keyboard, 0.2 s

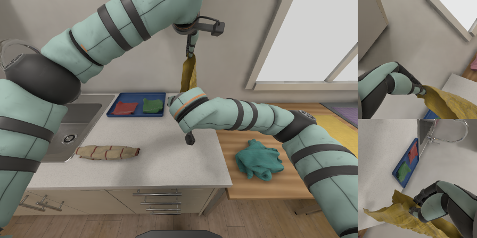R 21 257 350, 45 56 70, -84 1 54, 1, tips 14 35 103, 18 47 104, 3 49 104. L 39 110 439, 0 94 34, -23 33 -91, 0, tips 14 -36 106, 14 -44 106, 3 -36 104. Base. Head 0 35. Camera 1365, 0 68 73, 100 0 0

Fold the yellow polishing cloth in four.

R> d8 r3 s12 k3 q4 j1 x1 L> d4 f4 s2 e8 j3
